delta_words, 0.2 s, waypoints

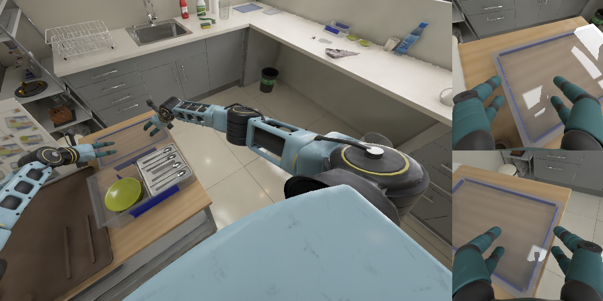R -338 546 506, -61 74 28, 51 10 85, 80, tips 19 -49 131, 19 48 131, -19 48 131, -19 -48 131. L -543 547 369, -3 74 68, 98 -10 15, 79, tips 19 48 131, 19 -48 131, -19 -48 131, -19 48 131. Base. Camera 578, 0 83 55, 100 0 0

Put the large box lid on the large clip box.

R left 5 down 2 near 3 tipaway 0 open 1t500499500i500500501m500500501r500500501 L right 5 down 3 away 3 tipaway 0 open 1t500500500i500500500m500500500r500500500 B500500500
